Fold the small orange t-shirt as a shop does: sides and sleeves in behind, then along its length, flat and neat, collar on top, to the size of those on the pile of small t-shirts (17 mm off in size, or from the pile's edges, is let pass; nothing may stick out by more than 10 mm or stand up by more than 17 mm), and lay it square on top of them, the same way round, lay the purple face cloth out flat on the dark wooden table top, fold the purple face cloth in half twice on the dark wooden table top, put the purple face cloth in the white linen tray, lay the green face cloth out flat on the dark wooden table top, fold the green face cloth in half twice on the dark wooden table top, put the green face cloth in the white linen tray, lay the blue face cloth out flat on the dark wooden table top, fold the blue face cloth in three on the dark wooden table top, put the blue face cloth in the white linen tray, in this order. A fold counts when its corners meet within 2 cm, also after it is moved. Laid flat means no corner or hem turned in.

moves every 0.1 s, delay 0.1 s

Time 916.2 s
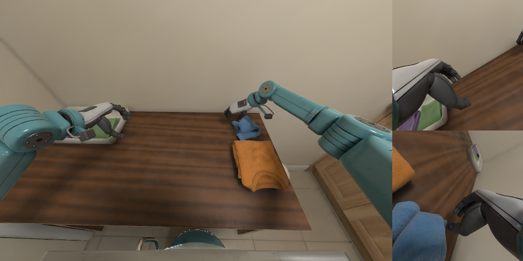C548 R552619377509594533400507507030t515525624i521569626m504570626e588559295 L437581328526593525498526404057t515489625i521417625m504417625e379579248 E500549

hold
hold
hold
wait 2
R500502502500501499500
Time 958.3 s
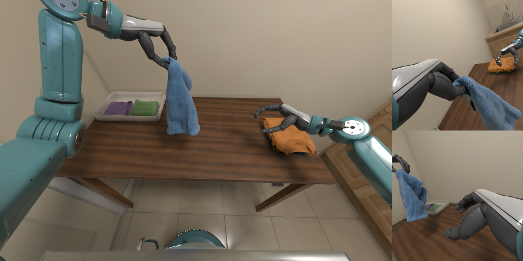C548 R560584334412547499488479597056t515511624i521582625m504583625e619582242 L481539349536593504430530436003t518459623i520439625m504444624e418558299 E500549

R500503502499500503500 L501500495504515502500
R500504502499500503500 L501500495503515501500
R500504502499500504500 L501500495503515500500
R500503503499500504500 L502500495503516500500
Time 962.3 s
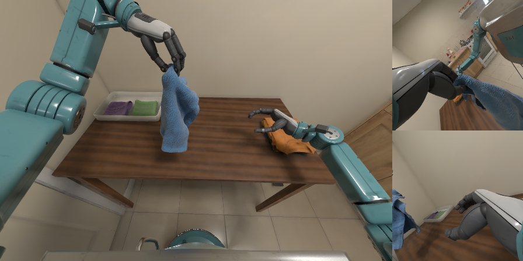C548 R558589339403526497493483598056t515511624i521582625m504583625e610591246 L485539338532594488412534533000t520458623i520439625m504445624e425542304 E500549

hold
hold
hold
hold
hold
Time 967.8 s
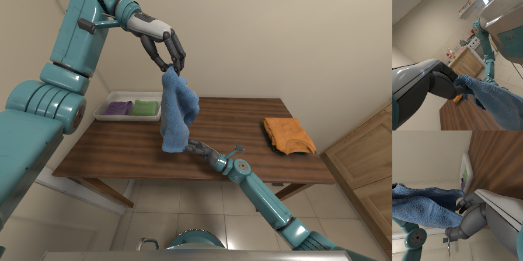C548 R489595317419442488456544578052t515513624i521580625m504581625e575610241 L485539338532594488412534533000t520458623i520439625m504445624e426542304 E500549

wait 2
Rt500501500
Rt500506500i500497500m500498500
Rt500502500i500498500
Rt500504500i500497500
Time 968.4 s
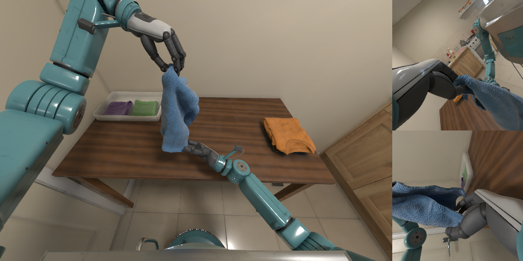C548 R489595317419442488456544578048t515516624i521579625m504580625e575610241 L485539338532594488412534533000t520458623i520439625m504445624e425542304 E500549

Rt501511499i500493499m500495499
Rt500502500i500499500m500499500
Rt500506500i500496500m500497500
Rt499497500i500502500m500500501
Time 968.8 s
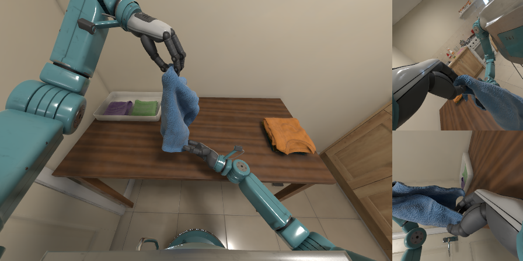C548 R489595317419442488456544578038t515522624i521574625m504576626e575610241 L485539338532594488412534533000t520458623i520439625m504445624e425542304 E500549

Rt500504500i500497500m500498500
Rt500500501i500499501m500498500
Ri500497501m500494500
Rt500505499i500497499m500497499
Rt499500500i500498500m500498500
Rt500499500m500499500
Rt500499500
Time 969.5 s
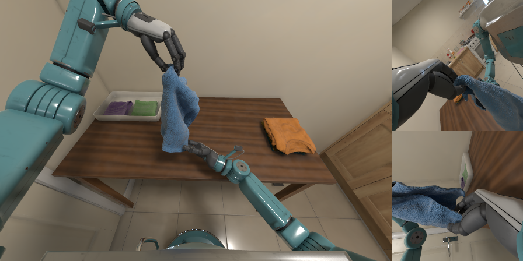C548 R489595317419442488456544578032t515524625i521571626m504571625e575610241 L485539338532594488412534533000t520458623i520439625m504445624e425542304 E500549

Rt500506499i500497499m500498499
Rt500502500i501497500m500498500
Rt500503500i500497500m500499500
Rt501509498i500493499m500497500
Rt500501500i500499500m501500500
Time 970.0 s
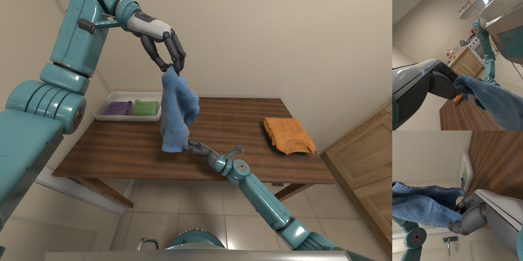C548 R489595317419442488456544578027t515527624i521568625m504570625e575610241 L485539338532594488412534533000t520458623i520439625m504445624e425542304 E500549

Rt500504499i500497499m500498500
Rt499498501i500500501
Rm500496501
Rt500504499i500497499m500499499
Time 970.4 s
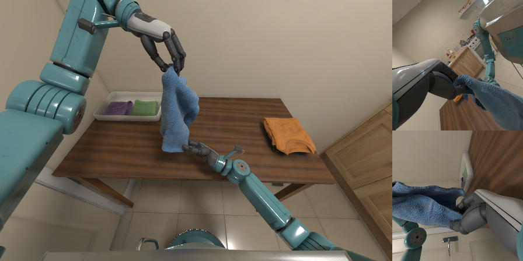C548 R489595317419442488456544578020t515530624i521564626m504566626e575610241 L485539338532594488412534533000t520458623i520439625m504445624e425542304 E500549

Rt500499500i500499500m500498500
Rm500498500
Rt500500501i500498501m500496501
Rt500498501i500499500m500501500
Rt500505499i500495499m500499499
Rt500502500i500499500m500497500
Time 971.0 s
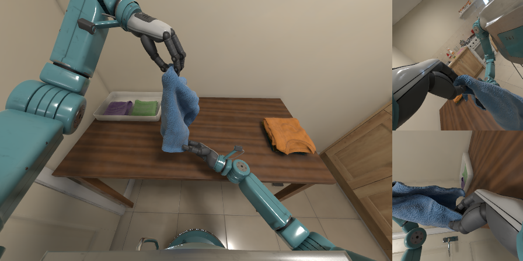C548 R489595317419442488456544578016t515531624i521561625m504564625e575610241 L485539338532594488412534533000t520458623i520439625m504445624e425542304 E500549

Rt500504500i500496500m500496500
Ri500498500m500496500
Ri500497499m500499499
Rt501508498i500494498m500497499
Rt500501500i500499500m500500501
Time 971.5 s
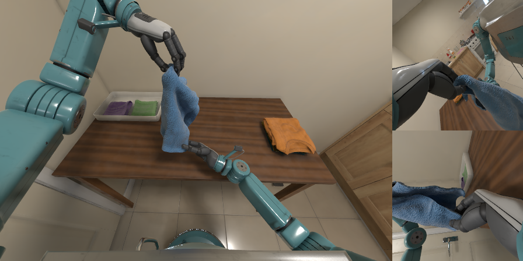C548 R489595317419442488456544578009t515535624i521558625m504560625e575610241 L485539338532594488412534533000t520458623i520439625m504445624e425542304 E500549

Rt500507498i500497499m500498500
Rt501513495i499492497m500496498
Rt501515494i499490496m500494497
Rt501515494
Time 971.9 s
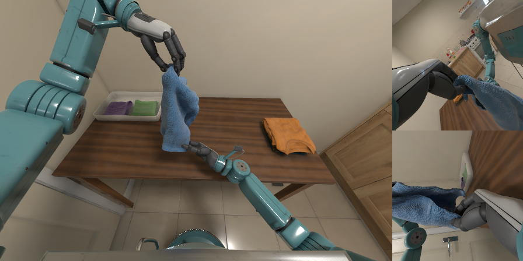C548 R489595317419442488456544578002t516539623i521555624m504558624e575610241 L485539338532594488412534533000t520458623i520439625m504445624e425542304 E500549

Ri500490496
hold
hold
Rt501515494
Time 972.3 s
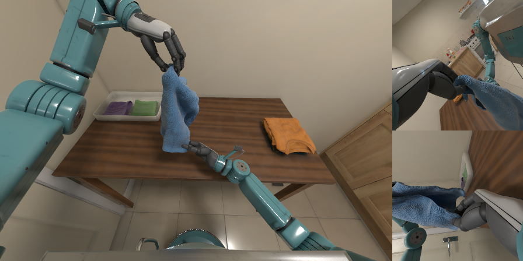C548 R489595317419442488456544578001t516540623i521555624m504556623e575610241 L485539338532594488412534533000t520458623i520439625m504445624e425542304 E500549

hold
hold
hold
hold
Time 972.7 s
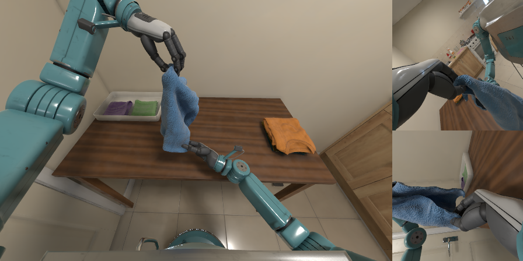C548 R489595317419442488456544578000t516540623i521555624m504556623e575610241 L485539338532594488412534533000t520458623i520439625m504445624e425542304 E500549

hold
R504498503503499498500e507497507 L500503499500498500500
R509496506506498496500 L500507499500496500500
R514494509510497493500 L500511499500493500500
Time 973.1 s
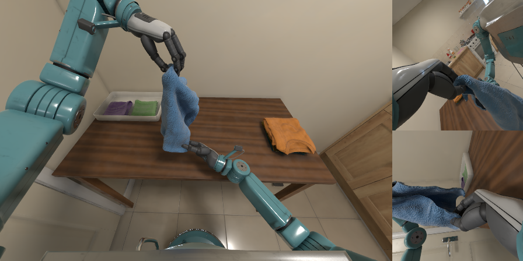C548 R490595318418444485456543579000t516540623i521555624m504556623e577609243 L485539338532594488412534532000t520458623i520439625m504445624e424544304 E500549

R517492511513496491500 L499513498500491500500
R519490512515496490500 L499514497500490500500
R519490511515496490500 L500513497500490500500
R518490510514496490500 L500513498500490500500t497487494
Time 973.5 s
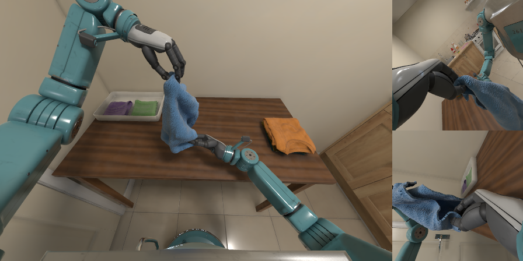C548 R497592321413459472457534584000t516540623i521555624m504556623e584605251 L485545337533594493408534520001t520458623i520439625m504445624e419552301 E500549

R517490510514496490500 L499513498500491499500
R516490510514495489500 L499513499500491499500
R516489508514495489500t501515494 L499513499500490500500
R515489507513495488500 L500512499500490500500
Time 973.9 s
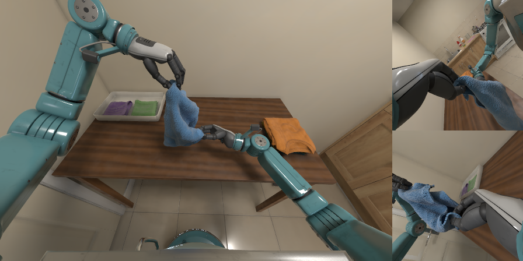C548 R504589325411480460456523587000t516540623i521555624m504556623e590599259 L485550337534594498406535507001t519458622i520439625m504445624e414558298 E500549

R515489506512495488500 L499512499500490500500
R514490506511495487500 L499512500500490500500t498486495
R514490506511495487500 L498511500500490500500
R514490505512495487500 L499510499500490500500
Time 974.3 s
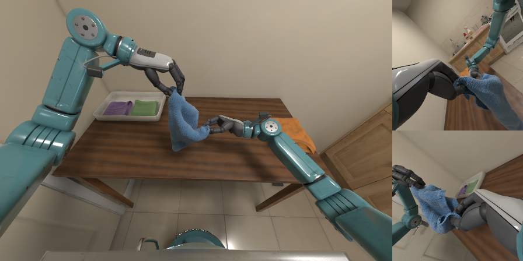C548 R510586327412501453454517587000t516540623i521555624m504556623e595593264 L484555337534594502406534495001t519458622i520439625m504445624e410562295 E500549

R513490505512494487500 L498511499500490500500i500514495m500504498
R511489504511494487500 L499511499500490500500
R510487504511495487500 L499511500500490500500
R509486504512495487500 L499511499500490500500
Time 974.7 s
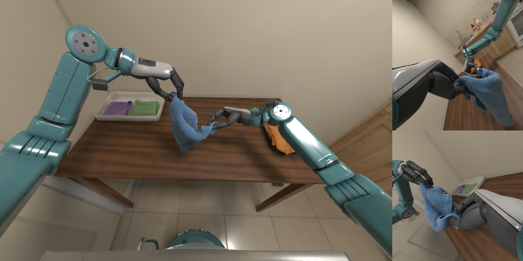C548 R516582329419528448449512585000t516540623i521555624m504556623e600583272 L484560337533594508408534480001t519458623i521439626m504444624e406567290 E500549

R508485504511496487500 L499511499500490500500m501505498
R506482503511499488500 L500512499500489500500
R505477502512502489500 L501513499500487500500
R504472502512505490500e513477506 L502514498500486500500t499486494
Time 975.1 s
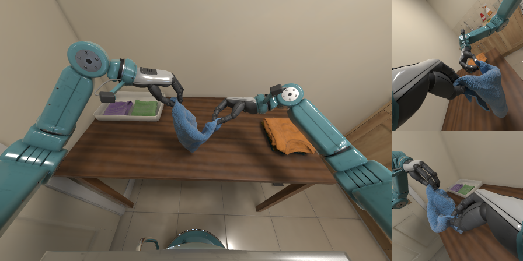C548 R519576330428550452448507585000t516540623i521555624m504556624e604575276 L483565336532594513412534466002t518458623i521439626m504444625e403571286 E500549

R503467502512506490500 L503514498500486500500
R503463502512506491500 L504514498500486500500
R502461501511506491500 L505514497500487500500
R501466501509505493500 L505511497500489500500
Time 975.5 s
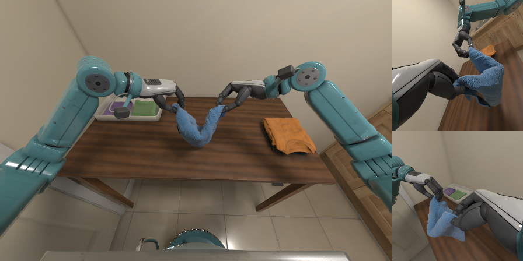C548 R521562332433567468456499590000t516540623i521555624m504556624e608565280 L485571336528594519421534449002t518458623i521439626m504444625e402575283 E500549

R500475501507503495500 L503508498500492500500e500504497
R500487501503502497500 L502505499500495500500e499501498
R500495500
R500500499500500500500 L500500500
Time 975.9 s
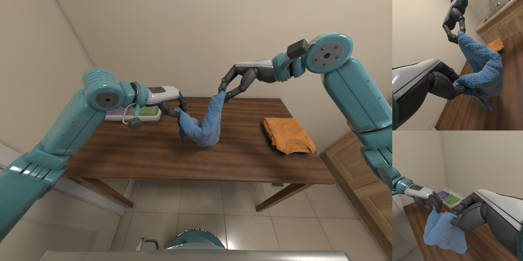C548 R521554333437574476460495591000t516540623i521555624m504556624e608560282 L486574335526594522427534441002t517458623i521439626m504444625e402576282 E500549

hold
R500500500
hold
hold
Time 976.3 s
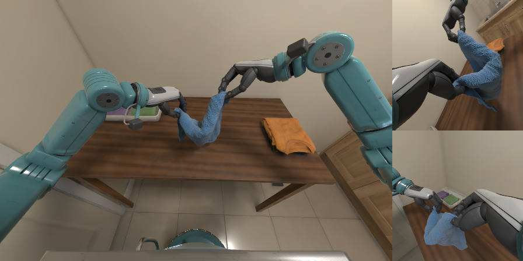C548 R521554332437574476460495591000t516540623i521555624m504556624e608560282 L486574335526594522427534441002t517458623i521439626m504444625e402576282 E500549

hold
hold
hold
hold
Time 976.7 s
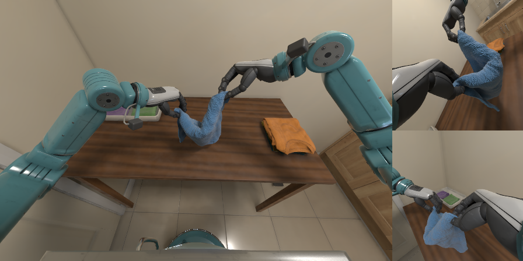C548 R521554332437574476459495591000t516540623i521555624m504556624e608560282 L486574335526594522427534441002t517458623i521439626m504444625e402576282 E500549

hold
hold
hold
hold
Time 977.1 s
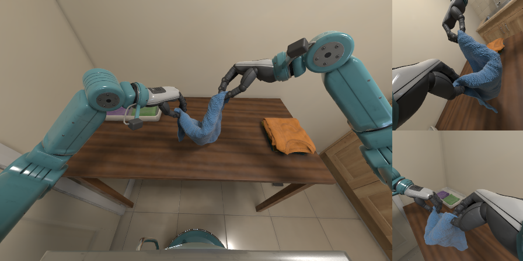C548 R521554332437574476459495591000t516540623i521555624m504556624e608560282 L486574335526594522427534441002t517458623i521439626m504444625e402576282 E500549

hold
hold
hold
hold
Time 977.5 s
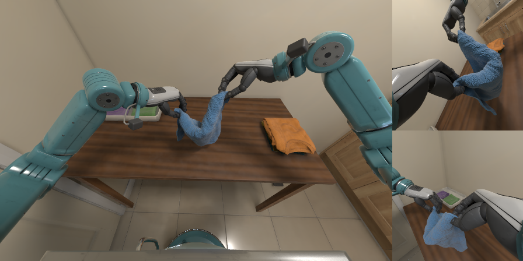C548 R521554332437574476459495591000t516540623i521555624m504556624e608560282 L486574335526594522427534441002t517458623i521439626m504444625e402576282 E500549

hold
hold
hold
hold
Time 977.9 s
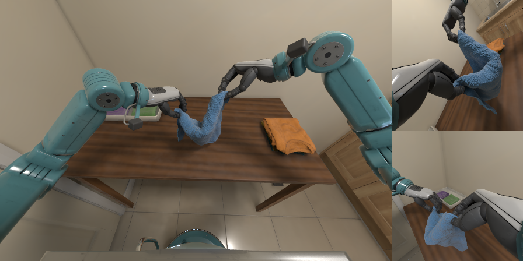C548 R521554332437574476459495591000t516540623i521555624m504556624e608560282 L486574335526594522427534441002t517458623i521439626m504444625e402576282 E500549

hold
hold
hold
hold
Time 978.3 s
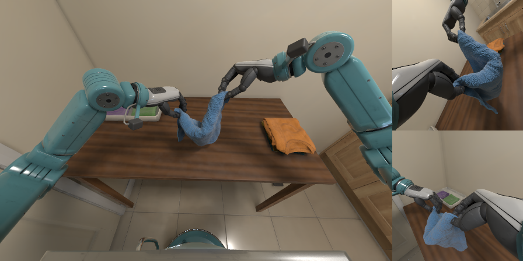C548 R521554332437574476459495591000t516540623i521555624m504556624e608560282 L486574335526594522427534441002t517458623i521439626m504444625e402576282 E500549

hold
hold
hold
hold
Lt500487495m500505498
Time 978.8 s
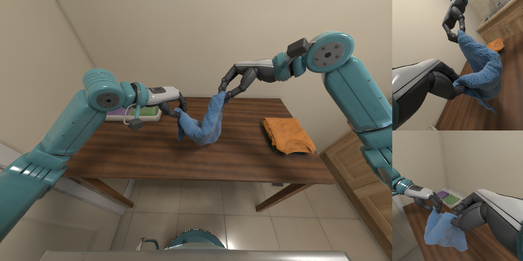C548 R521554332437574476459495591000t516540623i521555624m504556624e608560282 L486574335526594522427534441002t517458623i521439626m504444625e402576282 E500549

Lt499495498i499508498m500501499
Lt498506501i500501499m500496500
Lt498510502i500499500m500495500
Lt498510501m500495500
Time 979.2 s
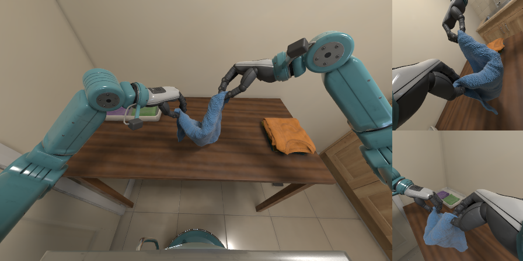C548 R521554332437574476459495591000t516540623i521555624m504556624e608560282 L486574335526594522427534441009t516464624i521439625m504440625e402576282 E500549

Lt499507501i500498500
Lt500502500i500499500m500499500
hold
Lt500503500i500496500m500496500
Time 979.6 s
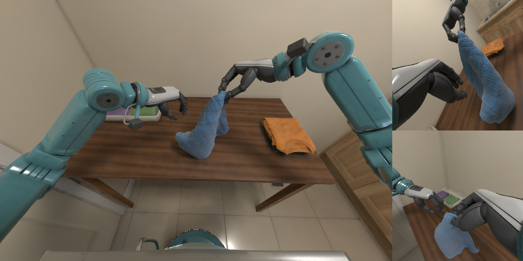C548 R521554332437574476459495591000t516540623i521555624m504556624e608560282 L486574335526594522427534441017t515470625i521438626m504438625e402576282 E500549

Lt500504500i500495500m500495500
hold
hold
hold
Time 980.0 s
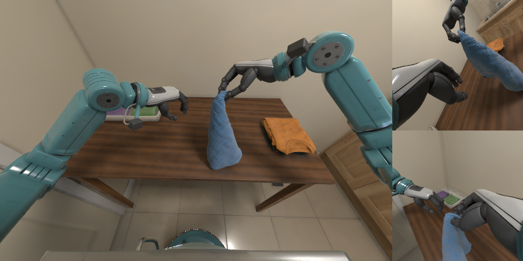C548 R521554332437574476459495591000t516540623i521555624m504556624e608560282 L486574335526594522427534441025t515473625i521433626m504433625e402576282 E500549

hold
L499500499t500504500i500496500m500496500
L497499498t500505500i500495500m500495500
L496498498t500505500
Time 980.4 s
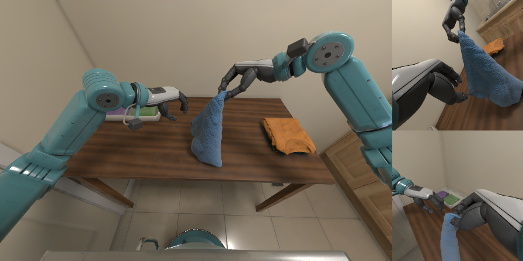C548 R521554332437574476459495591000t516540623i521555624m504556624e608560282 L485573335526594522427534441032t515476625i521430626m504430625e401576282 E500549

L497499499
hold
hold
hold
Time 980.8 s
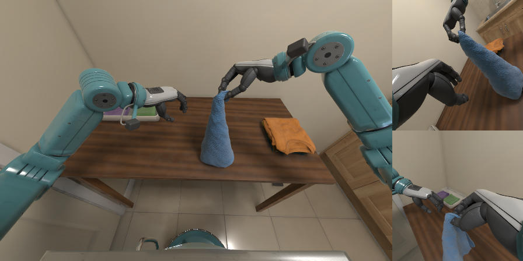C548 R521554332437574476459495591000t516540623i521555624m504556624e608560282 L484573335526594522427534441036t515479625i521428626m504428625e401576282 E500549

hold
hold
hold
hold
